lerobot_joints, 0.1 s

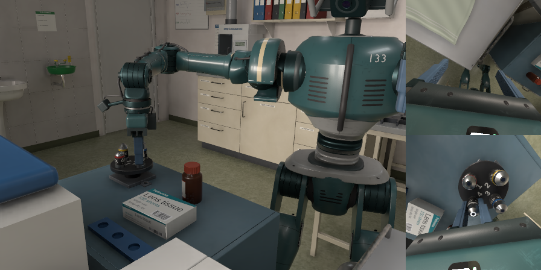R joints 40 95 -42 112 92 -86 78, 346 -468 71, 1 -1 -100, -87 -50 -1, 23. L joints 126 27 -104 79 -59 99 -129, 484 133 284, 0 0 -100, 0 -100 0, 110. Torso joints 423. Base. Camera 1029 -10 381, -88 -36 -30, -38 92 0
{"right_j1.pos": 40.2, "right_j2.pos": 95.3, "right_j3.pos": -42.2, "right_j4.pos": 111.6, "right_j5.pos": 92.2, "right_j6.pos": -86.2, "right_j7.pos": 78.1, "right_grip.pos": 21, "left_j1.pos": 125.8, "left_j2.pos": 26.8, "left_j3.pos": -104.2, "left_j4.pos": 79.4, "left_j5.pos": -59.4, "left_j6.pos": 98.7, "left_j7.pos": -129.0, "left_grip.pos": 100, "t1.pos": 422.8, "forward.pos": 0.0, "left.pos": 0.0, "turn_left.pos": 0.0}

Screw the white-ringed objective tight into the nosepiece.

{"right_j1.pos": 39.7, "right_j2.pos": 95.9, "right_j3.pos": -41.9, "right_j4.pos": 111.4, "right_j5.pos": 93.3, "right_j6.pos": -85.7, "right_j7.pos": 105.5, "right_grip.pos": 17, "left_j1.pos": 125.9, "left_j2.pos": 26.9, "left_j3.pos": -104.2, "left_j4.pos": 79.6, "left_j5.pos": -59.4, "left_j6.pos": 98.7, "left_j7.pos": -129.0, "left_grip.pos": 100, "t1.pos": 422.8, "forward.pos": -0.1, "left.pos": 0.0, "turn_left.pos": 0.0}
